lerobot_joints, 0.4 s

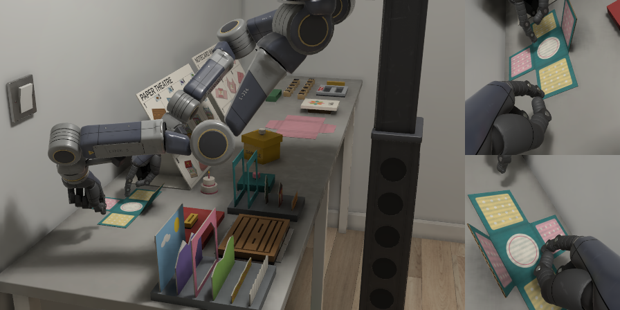R joints 2 67 -111 65 43 -41 62, 503 89 34, -7 -3 -100, 86 51 -7, 0, tips 33 78 94, 29 110 121, 6 40 64, -10 37 59, -22 37 55. L joints 35 45 -20 44 45 -89 -95, 536 340 53, -3 10 -99, -29 95 10, 0, tips 33 -78 95, 29 -110 122, 5 -40 64, -10 -37 58, -22 -38 54. Torso joints 676. Base. Camera -156 1465 683, 28 -90 -35, -95 -30 0
{"right_j1.pos": 1.7, "right_j2.pos": 66.9, "right_j3.pos": -111.0, "right_j4.pos": 65.5, "right_j5.pos": 43.0, "right_j6.pos": -40.9, "right_j7.pos": 61.8, "right_grip.pos": 0, "right_thumb_x.pos": 32.7, "right_thumb_y.pos": 78.2, "right_thumb_z.pos": 94.2, "right_index_x.pos": 28.6, "right_index_y.pos": 110.1, "right_index_z.pos": 121.0, "right_middle_x.pos": 5.7, "right_middle_y.pos": 40.0, "right_middle_z.pos": 64.2, "right_ring_x.pos": -9.5, "right_ring_y.pos": 37.3, "right_ring_z.pos": 58.9, "right_little_x.pos": -22.0, "right_little_y.pos": 37.3, "right_little_z.pos": 54.7, "left_j1.pos": 34.5, "left_j2.pos": 44.6, "left_j3.pos": -19.6, "left_j4.pos": 43.9, "left_j5.pos": 44.6, "left_j6.pos": -89.4, "left_j7.pos": -95.0, "left_grip.pos": 0, "left_thumb_x.pos": 32.8, "left_thumb_y.pos": -77.8, "left_thumb_z.pos": 94.8, "left_index_x.pos": 29.1, "left_index_y.pos": -109.8, "left_index_z.pos": 121.5, "left_middle_x.pos": 5.3, "left_middle_y.pos": -40.1, "left_middle_z.pos": 64.4, "left_ring_x.pos": -10.2, "left_ring_y.pos": -37.4, "left_ring_z.pos": 58.4, "left_little_x.pos": -22.3, "left_little_y.pos": -37.7, "left_little_z.pos": 54.4, "t1.pos": 675.6, "forward.pos": 0.0, "left.pos": 0.0, "turn_left.pos": 0.0}

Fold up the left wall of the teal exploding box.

{"right_j1.pos": 1.7, "right_j2.pos": 66.8, "right_j3.pos": -111.0, "right_j4.pos": 65.7, "right_j5.pos": 42.7, "right_j6.pos": -41.2, "right_j7.pos": 62.0, "right_grip.pos": 0, "right_thumb_x.pos": 33.5, "right_thumb_y.pos": 78.3, "right_thumb_z.pos": 94.2, "right_index_x.pos": 28.7, "right_index_y.pos": 110.9, "right_index_z.pos": 120.9, "right_middle_x.pos": 5.6, "right_middle_y.pos": 39.7, "right_middle_z.pos": 64.8, "right_ring_x.pos": -9.6, "right_ring_y.pos": 37.1, "right_ring_z.pos": 59.1, "right_little_x.pos": -21.7, "right_little_y.pos": 37.4, "right_little_z.pos": 54.7, "left_j1.pos": 34.6, "left_j2.pos": 44.5, "left_j3.pos": -19.6, "left_j4.pos": 44.1, "left_j5.pos": 44.5, "left_j6.pos": -89.4, "left_j7.pos": -95.0, "left_grip.pos": 0, "left_thumb_x.pos": 32.7, "left_thumb_y.pos": -77.7, "left_thumb_z.pos": 94.8, "left_index_x.pos": 29.0, "left_index_y.pos": -109.2, "left_index_z.pos": 121.5, "left_middle_x.pos": 5.2, "left_middle_y.pos": -40.1, "left_middle_z.pos": 64.3, "left_ring_x.pos": -10.3, "left_ring_y.pos": -37.5, "left_ring_z.pos": 58.4, "left_little_x.pos": -21.9, "left_little_y.pos": -37.5, "left_little_z.pos": 55.0, "t1.pos": 675.7, "forward.pos": 0.0, "left.pos": 0.0, "turn_left.pos": 0.0}
